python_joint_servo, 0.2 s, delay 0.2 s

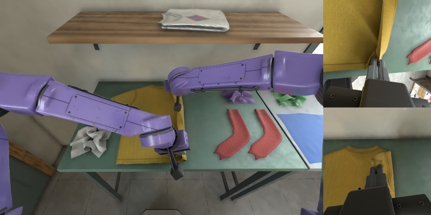R joints 129 16 48 98 -92 -54 95, 636 -56 93, 72 3 -69, 14 -98 10, 3. L joints 121 22 70 127 78 55 -87, 348 -69 47, 19 -39 -90, -1 -92 40, 4. Torso joints 598. Base. Head 0 48. Camera 129 0 513, 67 0 -74, 0 -100 0
right.servo_j([2.259, 0.284, 0.833, 1.712, -1.607, -0.937, 1.658])
right.gripper.move(0.003)
left.servo_j([2.118, 0.385, 1.228, 2.215, 1.361, 0.957, -1.521])
left.gripper.move(0.004)
torso.move(0.598)
base.move(0.000, 0.000, 0.000)
head.move(0.000, 0.837)

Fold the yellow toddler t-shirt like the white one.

right.servo_j([2.203, 0.240, 0.872, 1.649, -1.573, -0.922, 1.475])
right.gripper.move(0.000)
left.servo_j([2.094, 0.464, 1.196, 2.285, 1.268, 0.875, -1.448])
left.gripper.move(0.000)
